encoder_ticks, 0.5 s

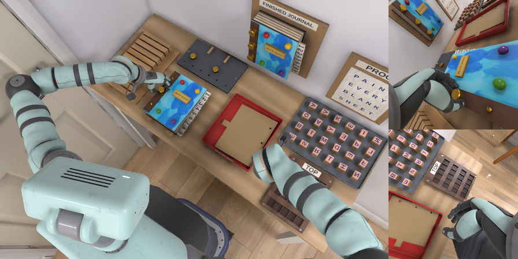R joints 133 74 -125 132 -88 59 -15, 394 -160 162, 29 64 -71, -28 -65 -71, 20, tips 13 23 104, 20 56 105, 5 56 105. L joints 58 84 -62 113 93 -46 21, 484 280 62, -2 1 -100, -80 60 2, 25, tips 13 -20 104, 20 -58 105, 5 -58 105. Torso joints 242. Base. Camera 163 -223 1029, 24 29 -92, 54 -83 -12
3566,2889,621,3551,1050,2724,1881,20,13,23,104,20,56,105,5,56,105,2704,3008,1340,3332,3102,1523,2282,25,13,-20,104,20,-58,105,5,-58,105,242,0,0,2048

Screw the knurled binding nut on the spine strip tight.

3566,2889,621,3551,1050,2724,1881,20,13,23,104,20,56,105,5,56,105,2755,2895,1315,3444,2870,956,3425,22,13,-24,104,20,-56,105,6,-56,105,242,0,0,2048
